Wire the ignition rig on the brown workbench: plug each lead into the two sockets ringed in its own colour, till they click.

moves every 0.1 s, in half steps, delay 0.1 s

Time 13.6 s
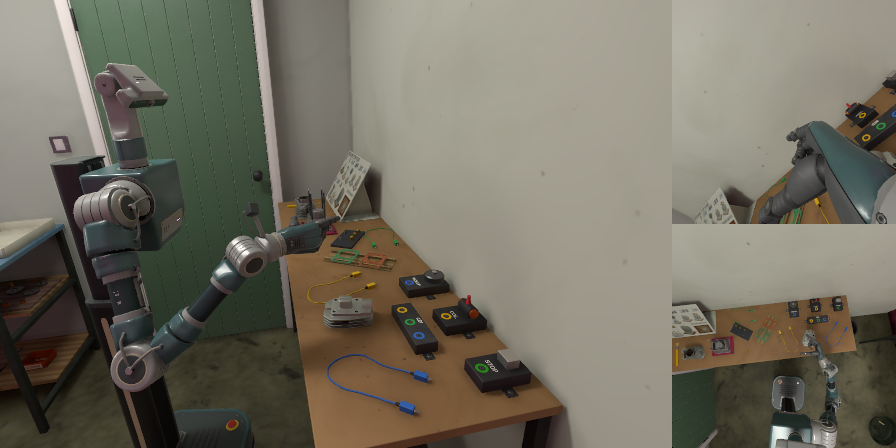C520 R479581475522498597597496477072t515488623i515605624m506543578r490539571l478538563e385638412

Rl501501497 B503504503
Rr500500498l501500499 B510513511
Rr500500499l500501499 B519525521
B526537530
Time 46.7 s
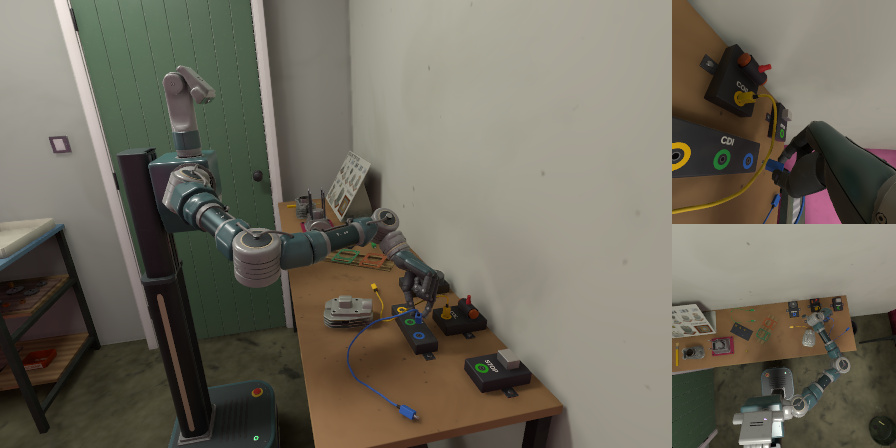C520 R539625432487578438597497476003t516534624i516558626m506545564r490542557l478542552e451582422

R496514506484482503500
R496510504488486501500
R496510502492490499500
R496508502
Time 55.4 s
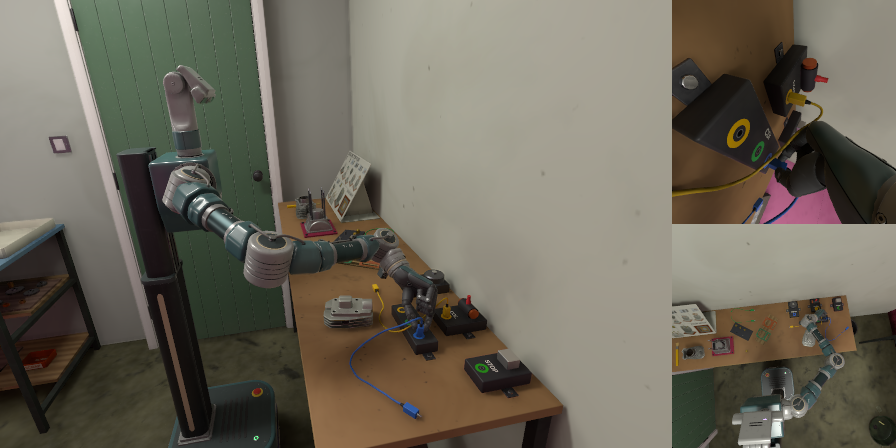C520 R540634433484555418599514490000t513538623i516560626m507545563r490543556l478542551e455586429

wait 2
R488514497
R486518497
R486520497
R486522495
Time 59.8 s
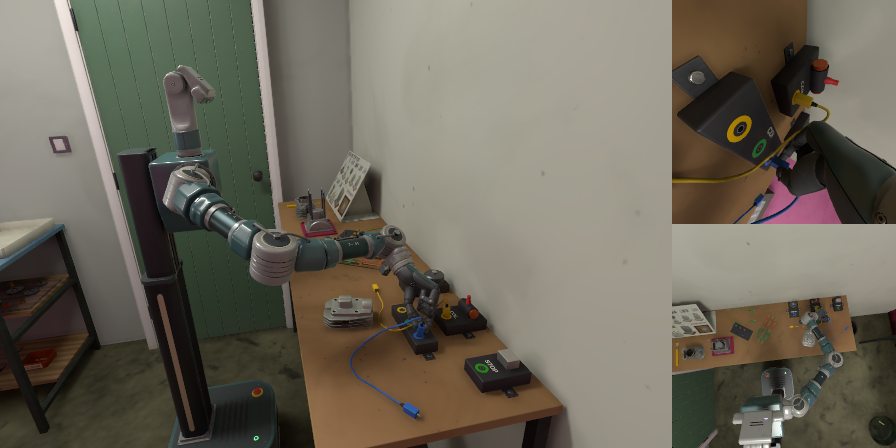C520 R539634433477554419596527490000t512540623i515563627m507545562r490543556l478542551e457586431

hold
hold
R498498504t507526488i507462482
Rt509519493i505471488r500500499l500501499
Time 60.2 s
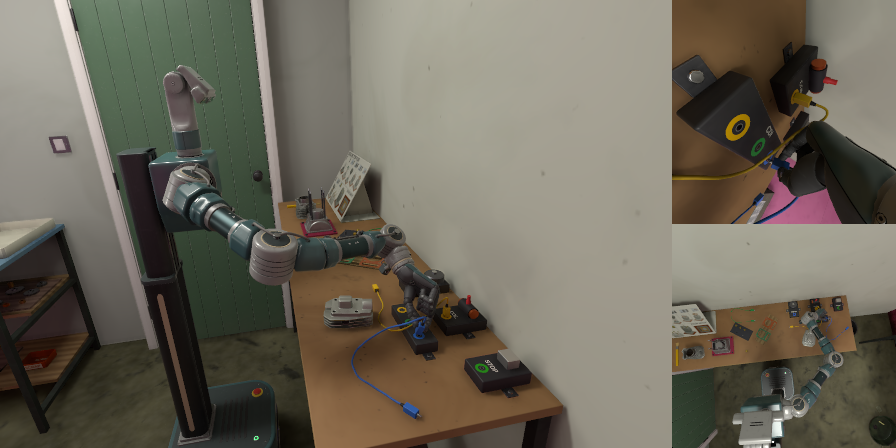C520 R539633433477554419596527490000t507540622i516560627m507545562r490543556l478542551e457586431

Rt511512497i503480493
R498498502t513513497
Ri502481493
Rt511515496
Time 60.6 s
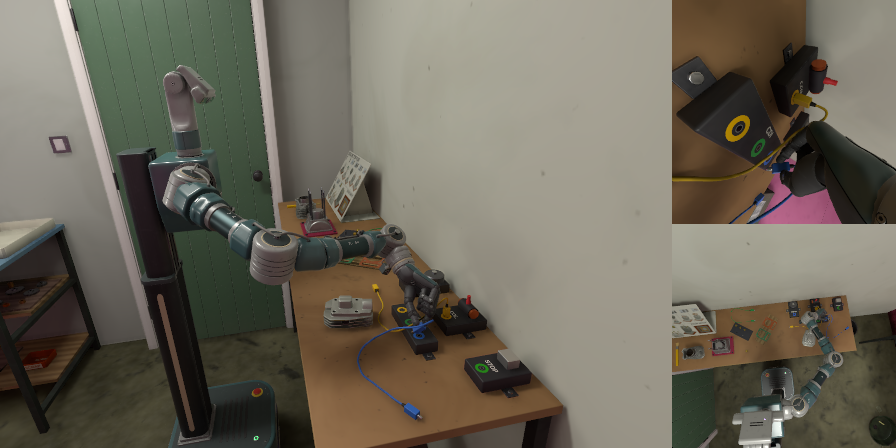C520 R539633433477554419596527490000t505538623i519557626m507545562r490543555l478542550e458586431

hold
R498494502499500492500t511514497i502484494
R498490500497500482500t510512497i502486495e493494487
R498488500498500478500t510512497i502487495
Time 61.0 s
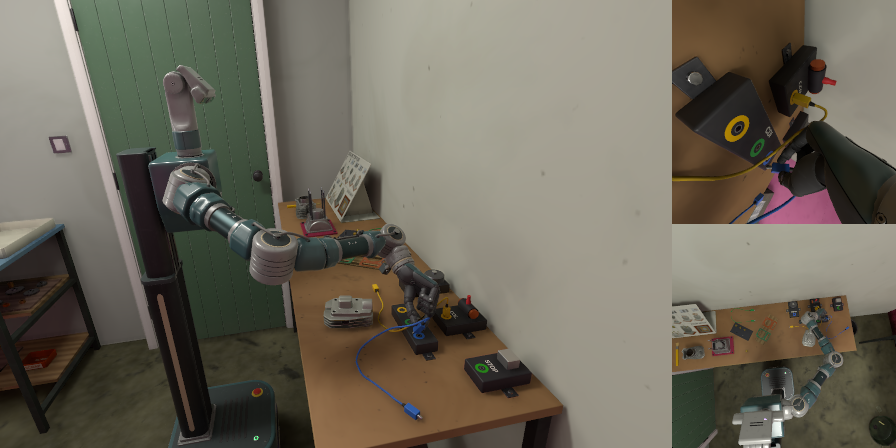C520 R540633433479554419597523490001t507535624i517557626m507545562r490543555l478542550e457585430

R498486500498500476500t508512497i501488496
R498488502498500480500t507512497l501499501
R498490502497500484500t507511497i501488496m500500501r500500501
R498494502499500488500
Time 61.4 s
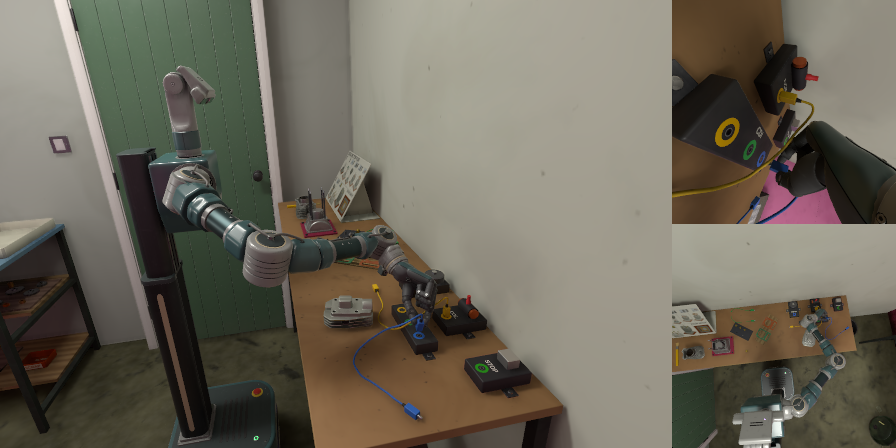C520 R540630433488556418599507490003t510534625i516558627m507545562r490543555l478542551e454585427

R498496502499500492500i502488496
Rm500500501l500500501
Ri502489497r500500501
Rm500500501
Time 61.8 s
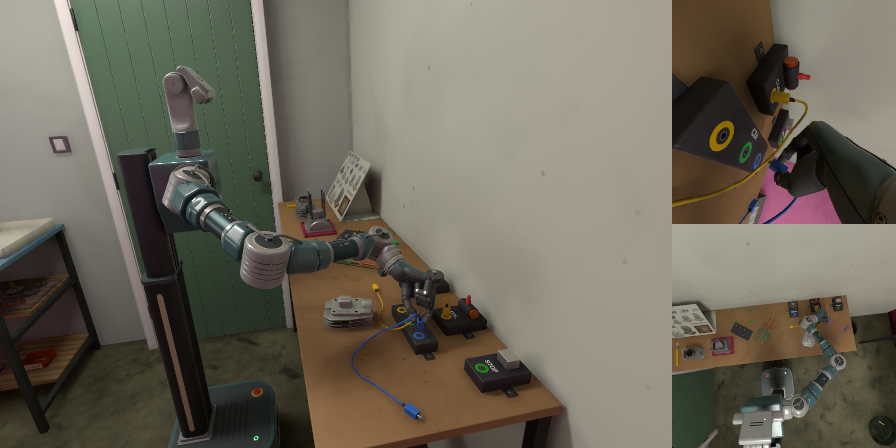C520 R540630433491556418599502490004t512533625i516558627m507545564r490543556l478542551e454585427

Rt503511498
hold
hold
hold
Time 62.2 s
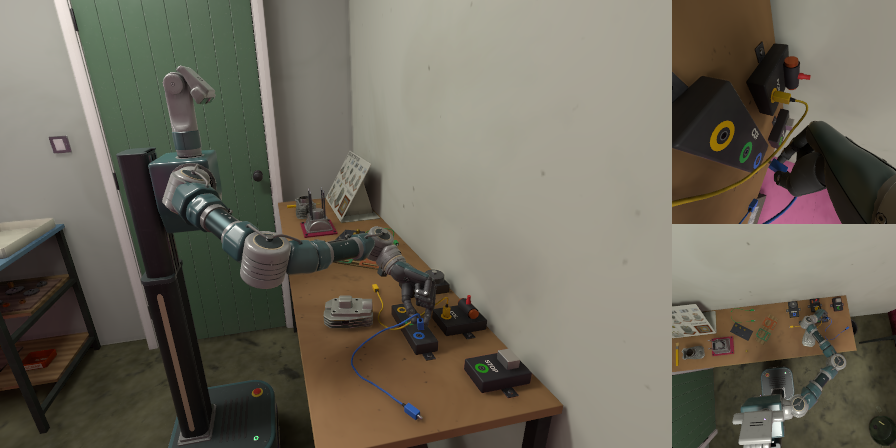C520 R540630433491556418599502490004t512534625i516559627m507545564r490543557l478542552e454585427

Rm500500501r500499501
Rt503510497l501499501
Ri501489497m500499501
Rt503509498m500499501
Ri501490497m500500501r500500501l500500501
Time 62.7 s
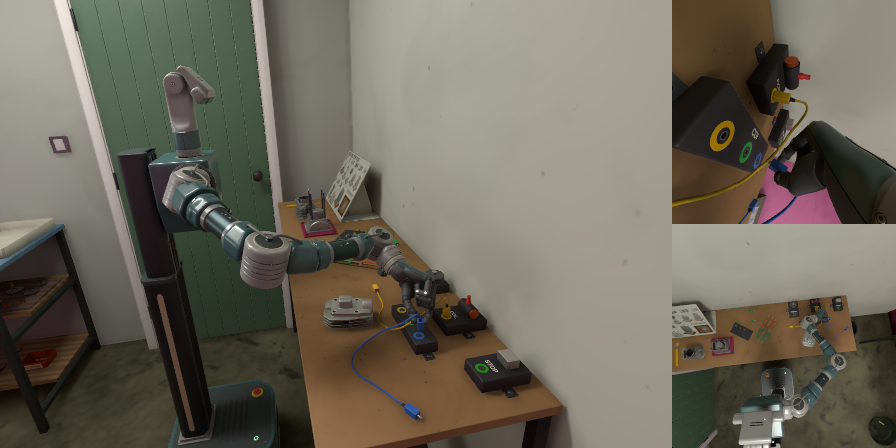C520 R540630433490556418599502490003t511534625i516559627m507544565r490542558l479541553e454585427

Rm500500501
Rm500500501
Rm500500501
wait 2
R500502500499500508500t503511497i501489497
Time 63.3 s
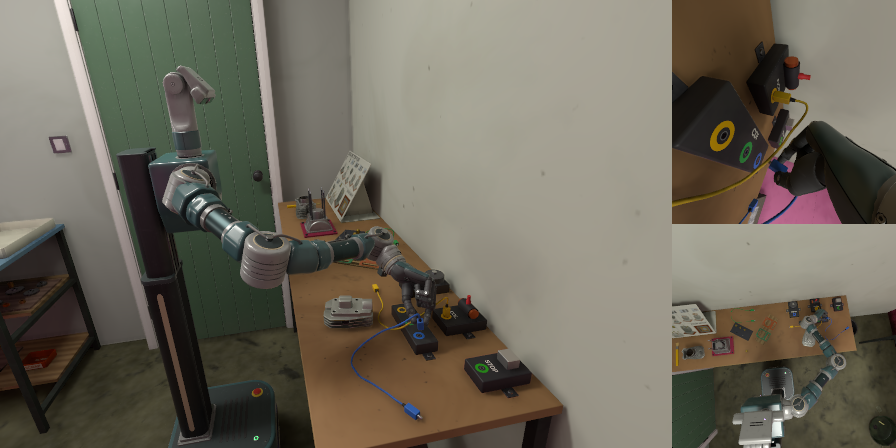C520 R540630433490556418599502490004t511533625i516558627m507544567r490542559l478541554e454585427

R500504500501500518500m500500499
R502504502501500518500i502489496r500500499
R500504502499500514500i502488496l500500499
R498504502m500500499
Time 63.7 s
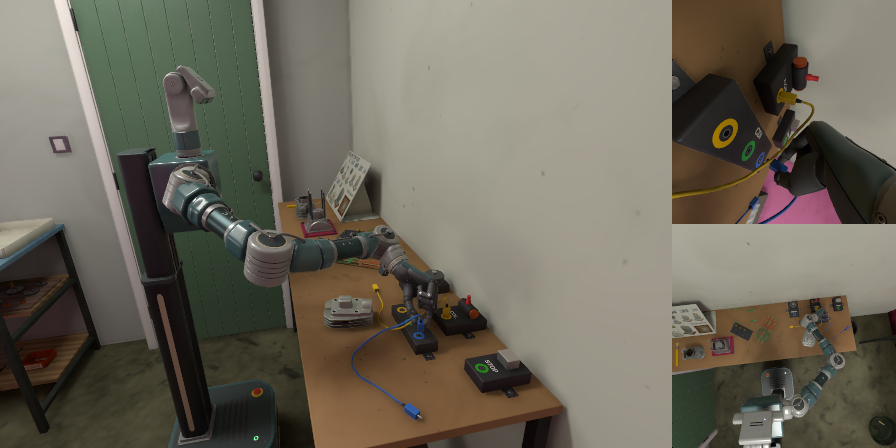C520 R541631433484554418599513490003t511533625i516558627m507544566r490542559l478541554e456585429

R498504502500500502500t505512497
R496506502
R496510502
R496510500
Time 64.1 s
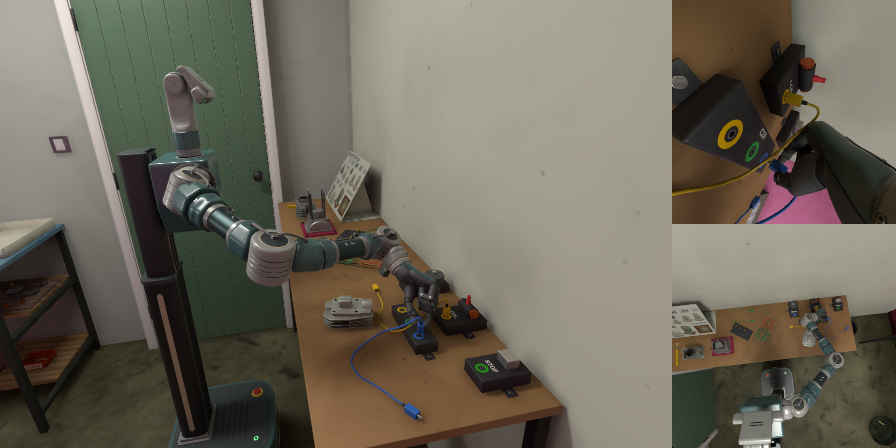C520 R540633433483554417598515490004t512533625i516558627m507544566r490542558l478541553e456586430

R496506500
R494504500
Rt504514496i502487496m500500499r499501499
Rt504515496i502485495m500501498r499501498l500501499
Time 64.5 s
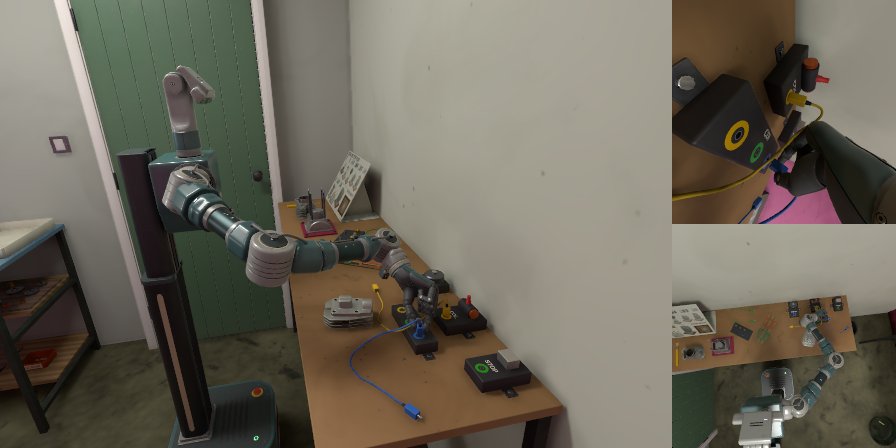C520 R540634432483554417598515490004t512533625i516558627m507544565r490542558l478541553e456586430

R498502502t505517495i503484494
Rt505518495i503482494
Rt505519494i503481493m500500499l501500499
R496502502t506522492i504478491
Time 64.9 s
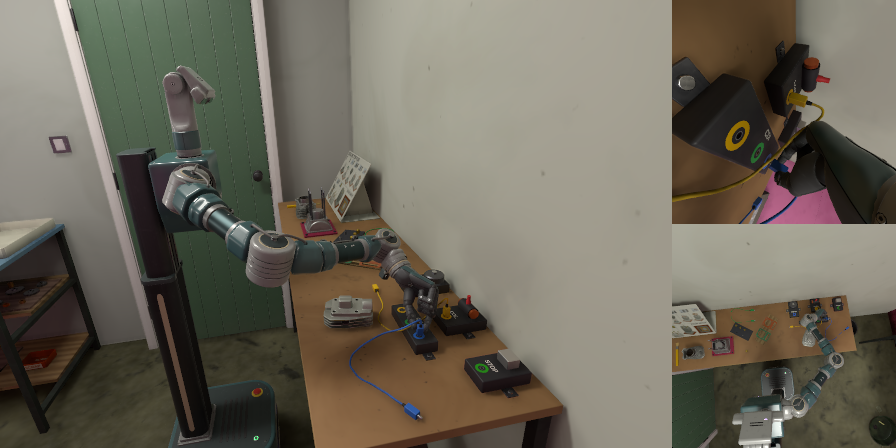C520 R540634432483554417598515490003t511534625i516558627m507545564r490543557l478542552e456586430

R496508502501500508500t507530488i506470486
R494512500503500516500t507531487i506469485
R494514500502500520500
R490518499503500518500
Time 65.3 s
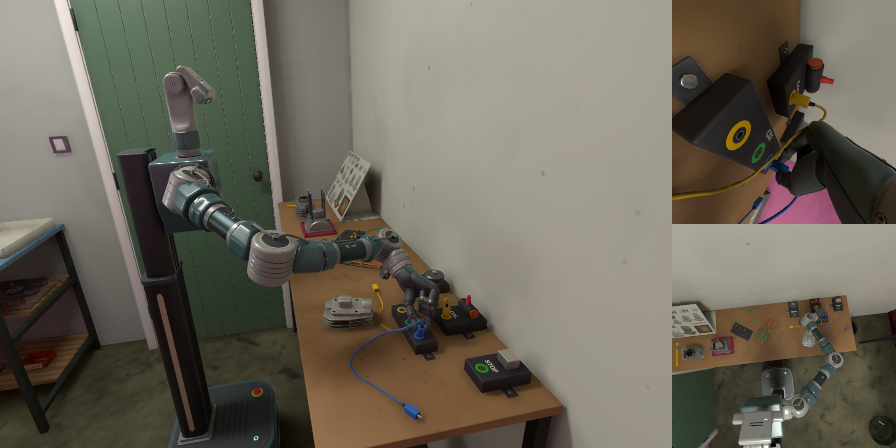C520 R541635432480553418597522490002t509535624i516558627m507545563r490543556l478541551e458586431

R488518501503500514500
R486516501501502510500
hold
hold
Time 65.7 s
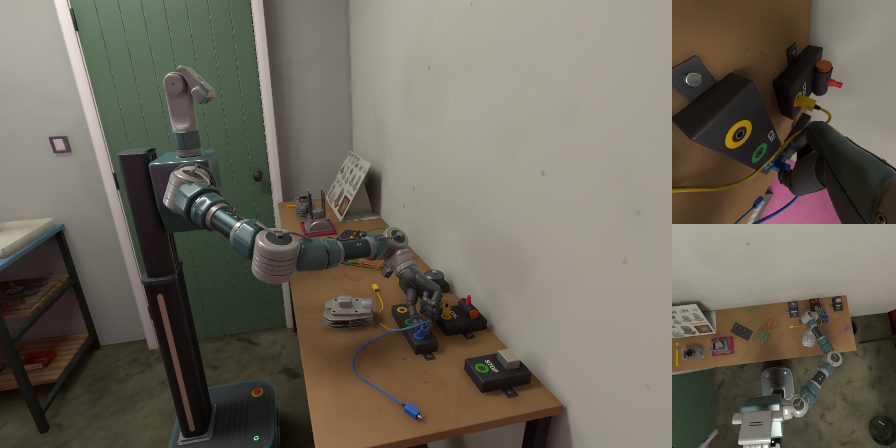C520 R541635432476552418595528490000t507538623i515560627m507545563r490543556l478541551e459586433

hold
R488506501500500500500t510523491i506469487r500501499
R488498501500500494500t510520493i505472489
R490490501499500492500t509519494i505473490
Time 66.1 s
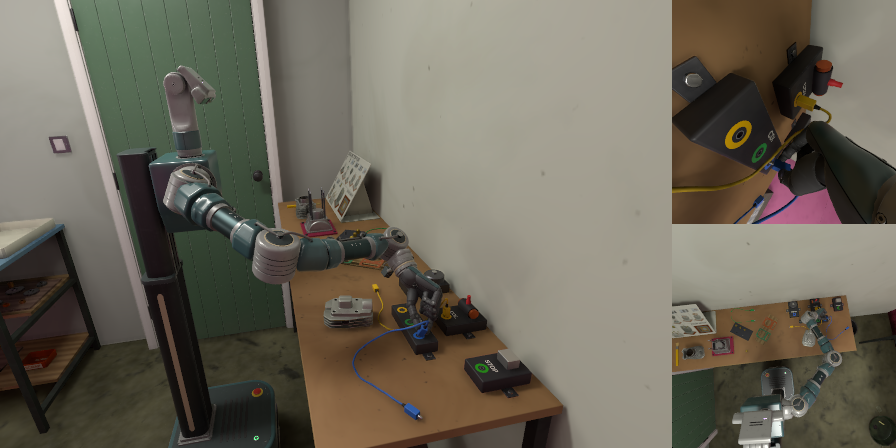C520 R541635432477553418596526490000t508538623i515561627m507545563r490543556l478541551e458586432

R492486501499500490500t508518494i504474490
R496484504499500490500t506518494i504476491
R500482504499500492500t506516495i501481493
R502484504499500494500t508510498i495489496m500500499
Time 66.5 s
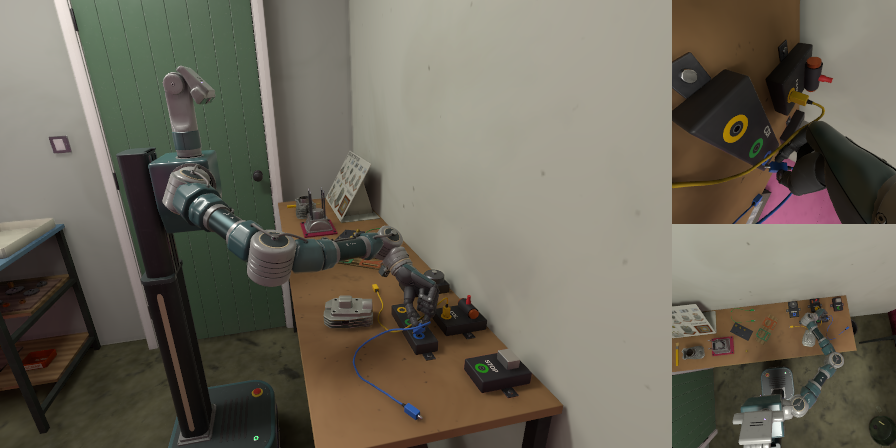C520 R540632432481554418598519490000t507538623i524555626m507545563r490543556l478541551e456585430

R500488502499502494500t509507499i495491497m499500500
R498490502m500500501r500499501l500500501
R498494502500500498500
R498496502m500499502
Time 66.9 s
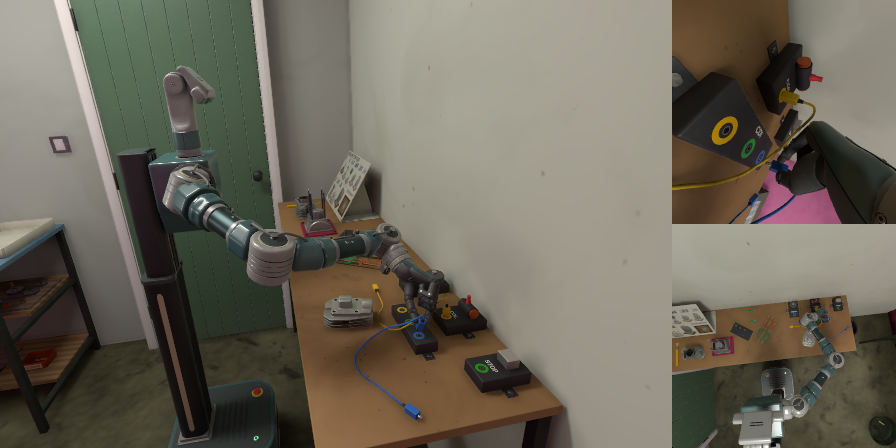C520 R540630433482554418598516489003t511535625i516559627m506545563r490543556l478541551e456585430

hold
R498498502
hold
hold
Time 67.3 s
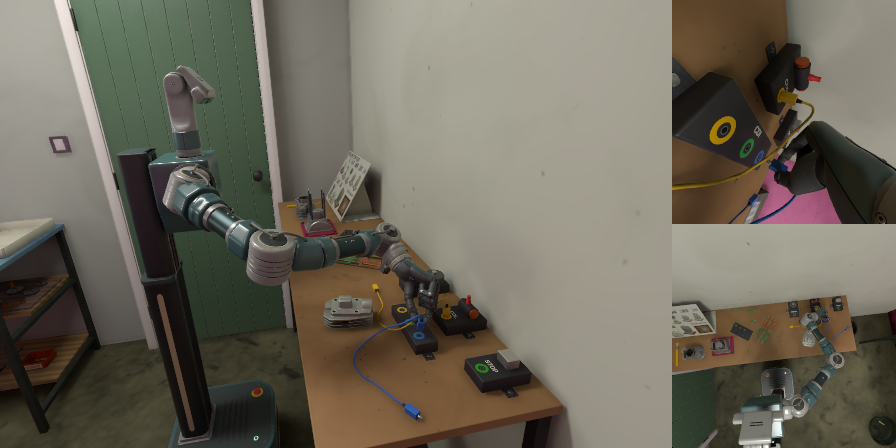C520 R541630433482554418598516489003t511534625i516559627m506544565r490542557l478541552e456585430

R496490496502502498500
R497482490504508496500
R497482486510516497500e504488500
R497486486514522495500
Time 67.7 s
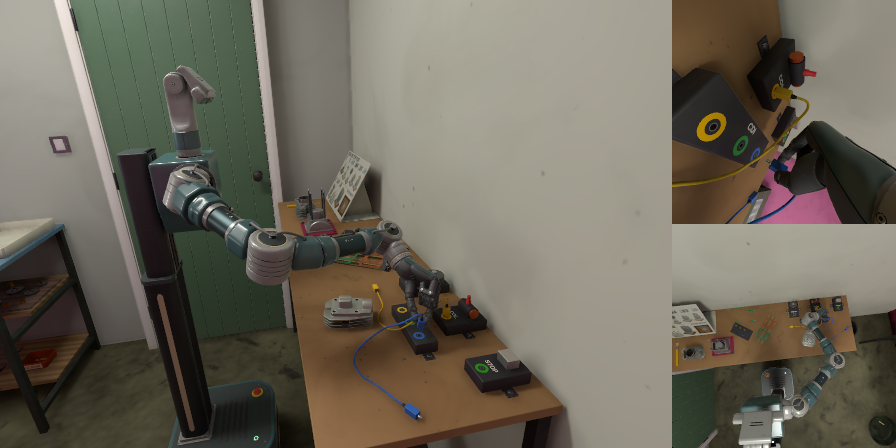C520 R540628431478558421598514484003t511534625i516559627m506544565r490542557l478541552e456584429

R497486484517526493500
R497486484521528494500
R496488482521530492500
R496490480519530490500
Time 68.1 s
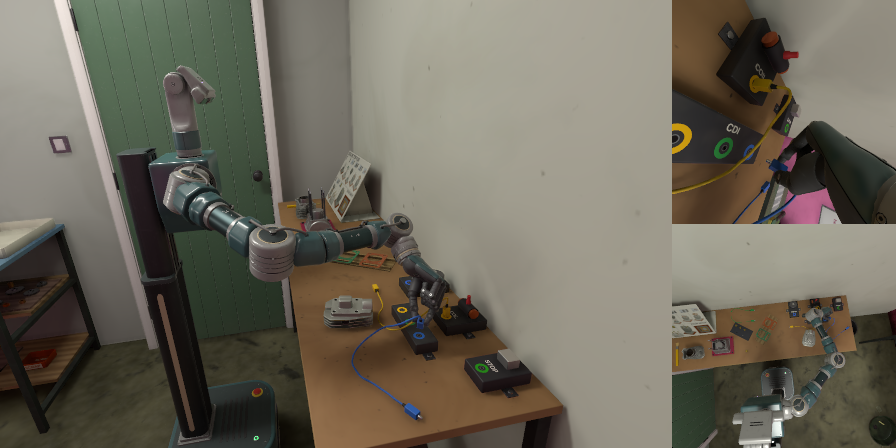C520 R540626427467570436593513466003t511534625i516559627m506544565r490542557l478541552e458582430

R496492480519530490500
R496492480517530487500
R496494480517530487500
R494494477517530485500
